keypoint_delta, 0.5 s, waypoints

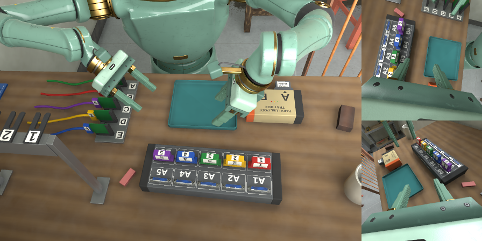R -159 593 465, 72 58 -40, -48 0 -87, 60. L 29 572 399, -47 88 8, 16 -1 99, 60. Camera 724, -9 83 54, 99 11 0

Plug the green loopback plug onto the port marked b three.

done
